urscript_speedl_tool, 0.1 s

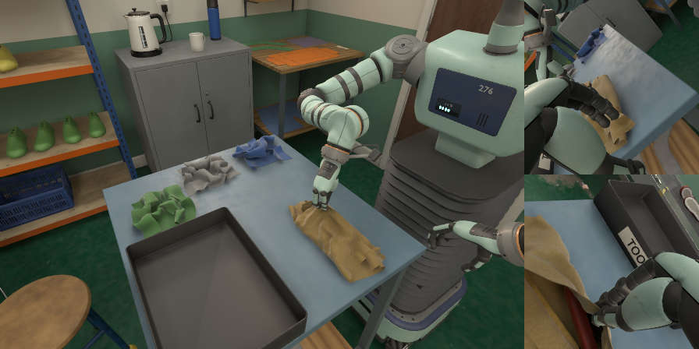R 144 492 522, 4 100 5, -65 6 -76, 0, tips 13 35 105, 19 41 105, 4 39 106. L 358 464 353, -8 99 12, 55 14 -82, 48, tips 13 -9 104, 18 -69 106, 4 -70 105. Base. Camera 576, -1 60 80, 100 1 0

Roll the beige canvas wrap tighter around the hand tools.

speedl(in_tool([0.000, -0.004, -0.033, -0.06, -0.03, 0.04]), a=5) # right
rq_move(254) # right
set_thumb([0.000, 0.000, 0.000]) # right
set_index([0.000, 0.000, 0.000]) # right
set_middle([0.000, 0.000, 0.000]) # right
speedl(in_tool([0.000, 0.000, 0.000, 0.00, 0.00, 0.00]), a=5) # left
rq_move(101) # left
set_thumb([0.000, 0.000, 0.000]) # left
set_index([0.000, 0.000, 0.000]) # left
set_middle([0.000, 0.000, 0.000]) # left
set_base([0.000, 0.000, 0.00])
